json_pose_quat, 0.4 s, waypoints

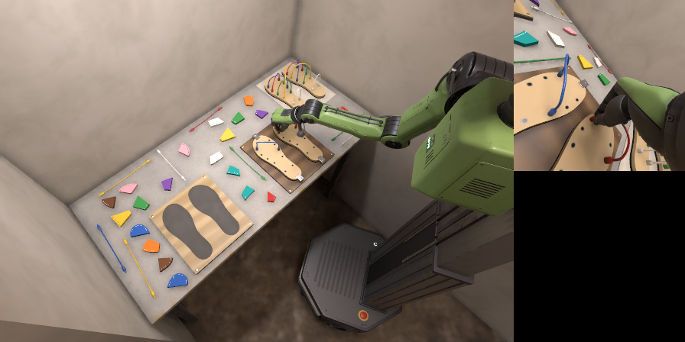R 531 -285 52, 4 -14 -99, 99 -13 6, 0, tips 13 41 125, 16 55 126, 7 44 67, -10 42 59. Base. Camera 366 495 1105, 15 -47 -87, -94 -33 1
{"arm": {"position": [0.531, -0.285, 0.052], "rotation": [0.067, 0.751, 0.657, -0.031], "gripper": 0.000, "thumb": [0.013, 0.041, 0.125], "index": [0.016, 0.055, 0.126], "middle": [0.007, 0.044, 0.067], "ring": [-0.010, 0.042, 0.059]}, "base": [0.000, 0.000, 0.000]}

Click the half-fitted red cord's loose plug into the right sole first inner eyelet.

{"arm": {"position": [0.535, -0.286, 0.053], "rotation": [0.066, 0.751, 0.656, -0.032], "thumb": [0.015, 0.046, 0.123], "index": [0.017, 0.047, 0.124], "middle": [0.007, 0.044, 0.069], "ring": [-0.010, 0.041, 0.061]}}
